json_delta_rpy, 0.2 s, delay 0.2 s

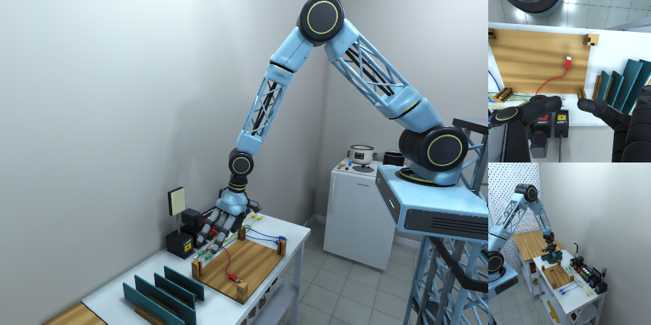R 669 128 195, 15 1 -99, 29 96 5, 25, tips 0 -25 158, 30 123 158, 0 23 160, -30 125 156. Camera 381 921 710, 27 -92 -28, -96 -29 1

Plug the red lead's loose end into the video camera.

{"arm": {"position": {"x": -1.6, "y": 0.5, "z": -17.0}, "rotation": {"roll": 0.7, "pitch": 0.6, "yaw": -4.5}, "grip": 0.09, "thumb": {"thumb_x": 0.0, "thumb_y": 4.9, "thumb_z": -2.1}, "index": {"index_x": 0.0, "index_y": -1.5, "index_z": -0.2}, "middle": {"middle_x": 0.0, "middle_y": -7.9, "middle_z": -4.1}, "ring": {"ring_x": 0.0, "ring_y": -2.5, "ring_z": 2.4}}}
